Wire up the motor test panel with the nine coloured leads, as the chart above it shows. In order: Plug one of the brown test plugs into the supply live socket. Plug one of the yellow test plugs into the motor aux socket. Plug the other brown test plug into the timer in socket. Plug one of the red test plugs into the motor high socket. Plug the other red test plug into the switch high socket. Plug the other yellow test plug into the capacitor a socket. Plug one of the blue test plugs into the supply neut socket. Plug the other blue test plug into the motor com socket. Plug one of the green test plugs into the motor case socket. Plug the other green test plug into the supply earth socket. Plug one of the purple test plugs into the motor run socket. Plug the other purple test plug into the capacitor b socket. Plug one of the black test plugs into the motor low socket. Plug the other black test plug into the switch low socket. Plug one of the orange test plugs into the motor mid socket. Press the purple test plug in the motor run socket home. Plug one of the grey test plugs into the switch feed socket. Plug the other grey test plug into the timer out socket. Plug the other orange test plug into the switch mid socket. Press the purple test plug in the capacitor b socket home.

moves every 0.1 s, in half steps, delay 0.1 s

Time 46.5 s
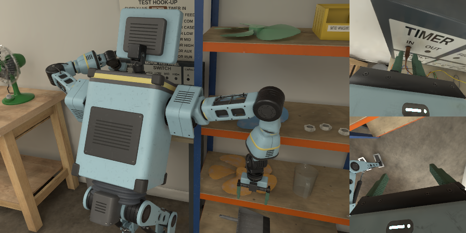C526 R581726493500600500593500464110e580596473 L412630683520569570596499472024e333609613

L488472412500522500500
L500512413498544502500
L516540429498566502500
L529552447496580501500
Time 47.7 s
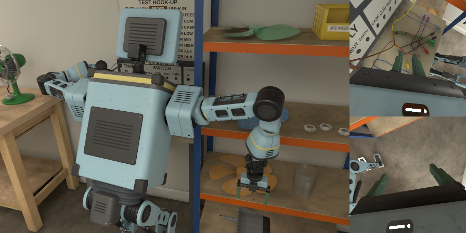C526 R581726493500600500593500464110e580596472 L426652648568572487482500402024e329619610

L532554444502588502500e569498572
L530556440502588502500e575504571
L532554442502588500500e585506570
L533556450502586500500e596510567
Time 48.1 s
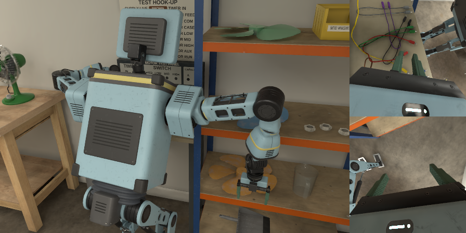C526 R581726493500600500593500464110e580596473 L433664635545573449426499433024e345619625

L535554462504584501500e612514566
L538552475504582501500e618516556
L532544484502568500500e605518542
L522530489502546500500e571512524
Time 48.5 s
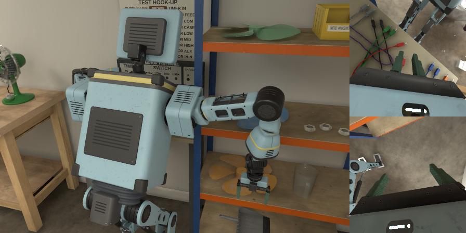C526 R581726493500600500593500464110e580596473 L440676628507574433401500489024e369622637

L509516493502524500500
L503506496502510500500
hold
hold
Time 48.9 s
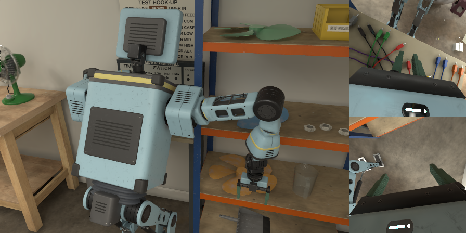C526 R581726493500600500593500464110e580596473 L442679627496574433400500506024e374623638

hold
L505506493506510499500
L510512485510520497500
L515518478516530498500
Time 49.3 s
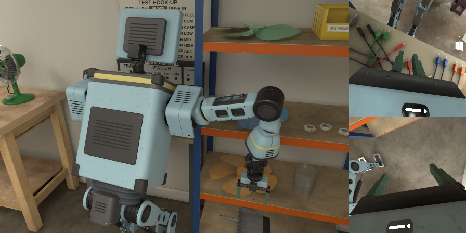C526 R581726493500600500593500464110e580596473 L443680626493576436401500511024e376623639

L518522474519534496500
L518524470519536494500e537492507
L518524472517536492500e536492505
L513532478515530494500
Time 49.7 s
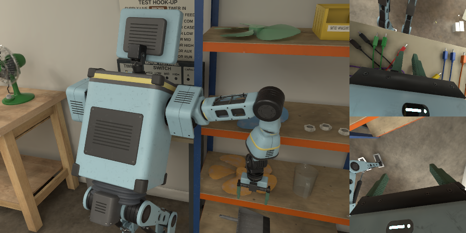C526 R581726493500600500593500464110e580596473 L447685620481584450407500536024e383622640

L510538483511520493500
L502540488504510497500
L499528496
L498516500
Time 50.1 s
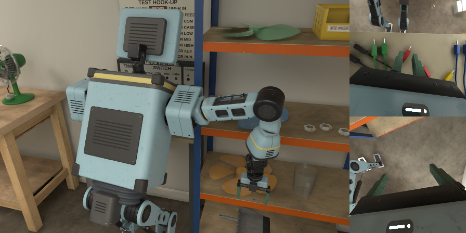C526 R581726493500600500593500464110e580597473 L448692617478588458412500548024e386625640

L500506500500500500476
hold
hold
hold
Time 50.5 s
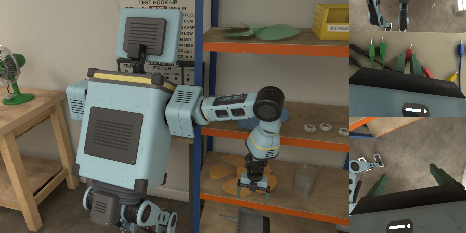C526 R581726493500600500593500464110e580596473 L448694617478588458412500548011e386626640

hold
hold
L500474498
L499448494500496500500e488468500
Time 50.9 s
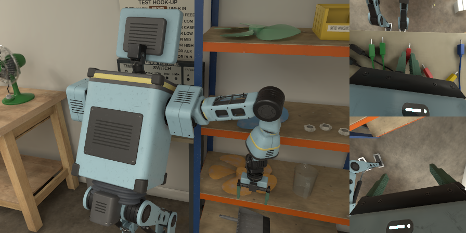C526 R581726493500600500593500464110e580597473 L448693617478588458412500548011e386625640

L500428482500474500500e476458497
L503426476500452500500e459462492
L511446493500432500500e449472489
L518476513498418500500e443494488
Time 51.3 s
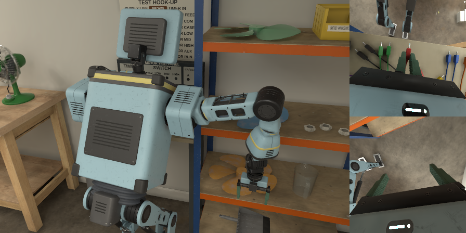C526 R581726493500600500593500464110e580596473 L449678613489589455403500525011e378617639

L524488529498412500500e447496487
L529490540498410500500e452492485
L533488553500410500500
L534492563500412500500
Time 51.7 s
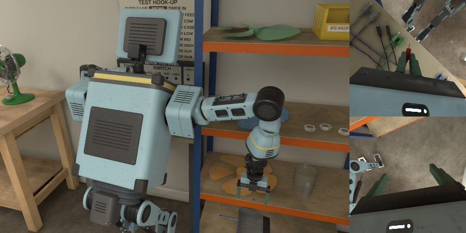C526 R581725493500600500593500464110e580596472 L454675620519588456408500460011e367616636

L534492563500412500500e473488490
L531488557500412498500e479476491
L526488544500416498500e483472490
L523488535500420500500e497458492
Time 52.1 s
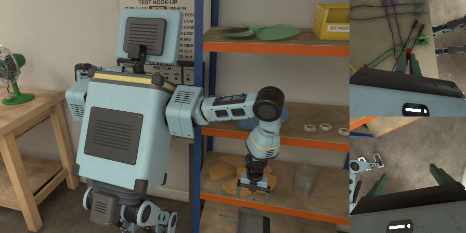C526 R581726493500600500593500464110e580596473 L461673633542588477452500412011e363612634

L522492529500424500500e509458495
L521492527500426500500e514462498
L519492527500428500500e524468501
L519492527500428500500e529484506
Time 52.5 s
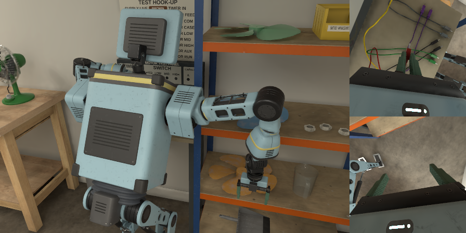C526 R581726493500600500593500464110e580596473 L466671640548588503506500400011e366603634

L519492525500428500500e532516514
L520490529500422500500e544528520
L522490533500416498500
L524492533500412498500
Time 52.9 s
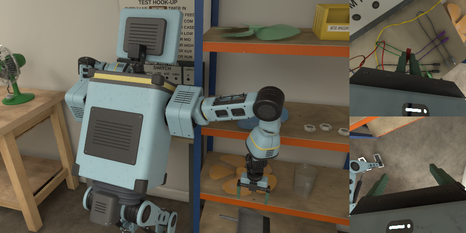C526 R581726493500600500593500464110e580597473 L470669646539588528559500419011e376606637

L525490536500412500500
L527498552500426500500e584492507
L529506570502448500500e570500503
L523510570502472500500e544506502
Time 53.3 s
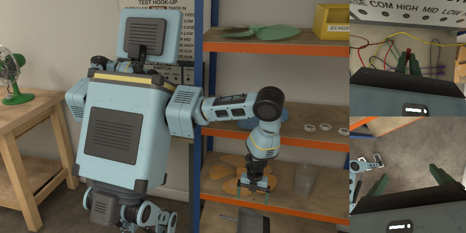C526 R581726493500600500593500464110e580596473 L476668656517587545593500464011e393605639

L513510552500490500500
L508504531
L504504513
L501502504
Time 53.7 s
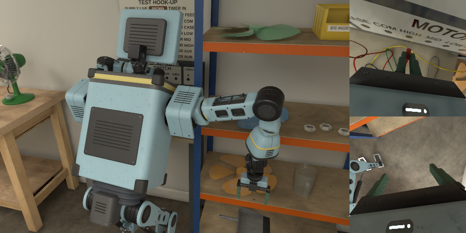C526 R581726493500600500593500464110e580596473 L479670666513587547596500472011e396607639

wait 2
L500500500
hold
L500498500
L498496502498500500500
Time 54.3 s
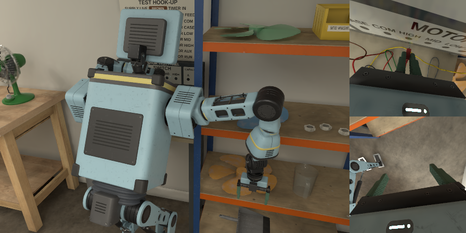C526 R581726493500600500593500464110e580596473 L479670666514587547596500472011e396607639

L494492503
L492492503496500501500
L494492503
L497494506
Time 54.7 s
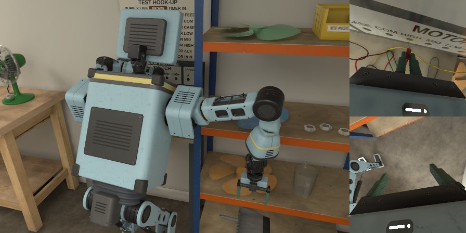C526 R581726493500600500593500464110e580596473 L478669666513589545596500472011e395606639

L501498508
L503500508
L503502508
L503500510
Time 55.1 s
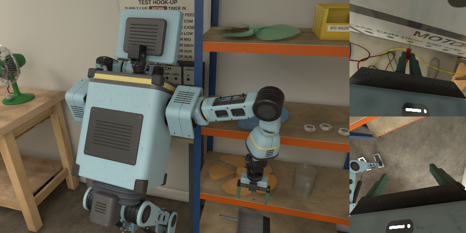C526 R581726493500600500593500464110e580596473 L478668668513589545596500472011e395607639

L503500510
L503500508
L505498511
L504498513
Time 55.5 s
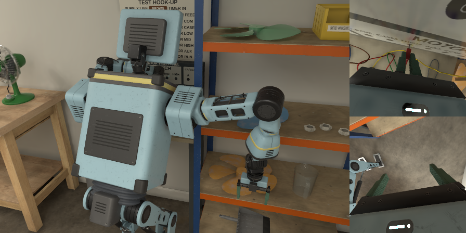C526 R581726493500600500593500464110e580596473 L478668670513589544596500472011e396607639

L504498515
L506498515
L506498519
hold
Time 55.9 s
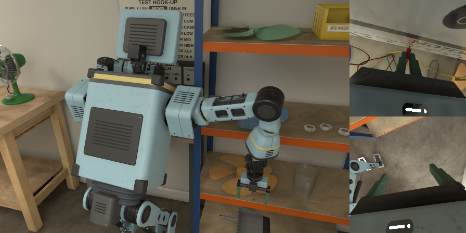C526 R581726493500600500593500464110e580596473 L479668671512590543596500472011e397608639

L506500519
hold
hold
L506500519
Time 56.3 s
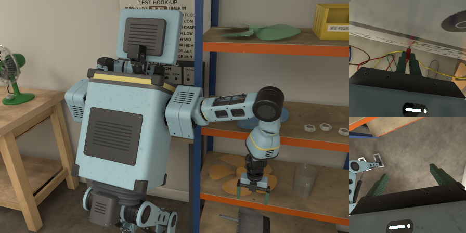C526 R581726493500600500593500464110e580596473 L479668671512590543596500472011e397608639

L507500523
L509500525
L508500529
L508500531
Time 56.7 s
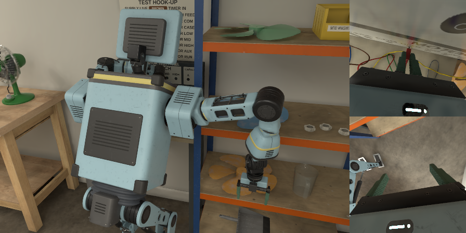C526 R581726492500600500593500464110e580596473 L479668671512590542596501472011e397608639

hold
hold
L508500529
L507502525513500494500
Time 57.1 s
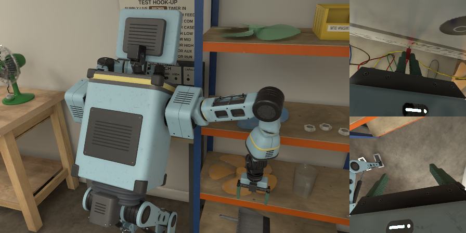C526 R581726492500600500593500464110e580596473 L479668671512590542596501472011e397608639

L505502523515500494500
hold
L504500519508500497500
hold
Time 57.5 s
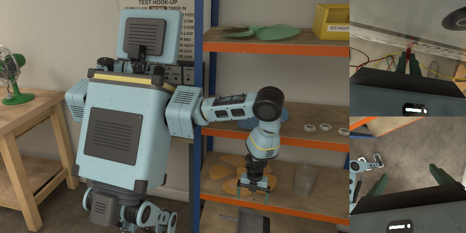C526 R581726493500600500593500464110e580596473 L479669672513588546596500472011e396608639

hold
hold
L501498504
L498498498
L499498496
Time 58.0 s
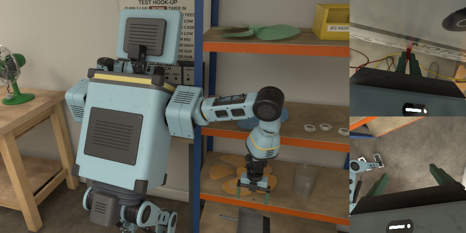C526 R581726493500600500593500464110e580596473 L479669672514587547596500472011e396608639

hold
hold
L498498498500500500513
L499494496
L494478485
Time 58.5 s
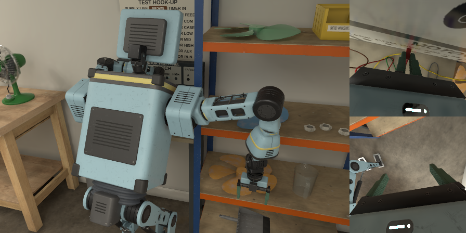C526 R581726493500600500593500464110e580596473 L479669672514587548596500472011e396608639

L490456470
L486430454e485456490
L482426441500504500500e478450487
L473452428500518500500e455470490
